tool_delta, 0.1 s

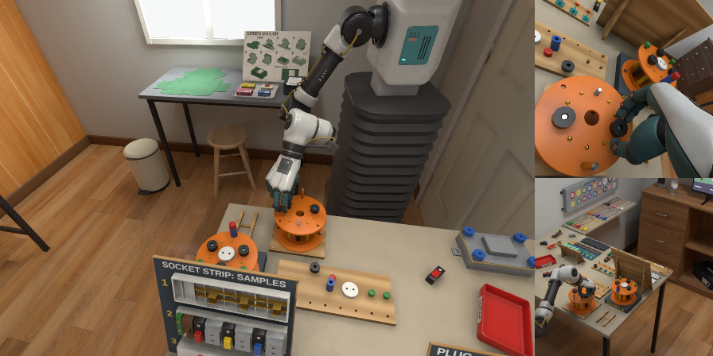R 35 569 550, 0 100 1, -49 1 -87, 31, tips 14 24 124, 24 69 125, 7 70 125, -10 40 61, -22 40 54. Base. Camera 685, -2 65 76, 100 4 0

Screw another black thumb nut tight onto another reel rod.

R501499500500501450501t500500500i500500500m500500500r500500503l501500501 B500500500
